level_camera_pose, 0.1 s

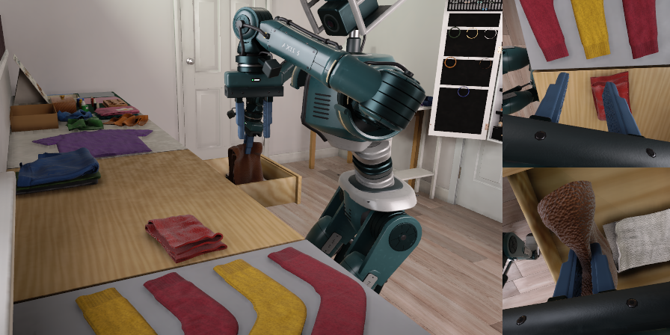R -12 464 1687, -16 98 7, -38 -13 92, 12. L 8 211 906, 2 100 -2, -98 1 -17, 41. Base. Camera 1337, 0 30 95, 100 -1 0
R497616672484598507462487592012 L502553476502600498402501483041 B500500500

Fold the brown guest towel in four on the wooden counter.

R497608672485599504462490592007
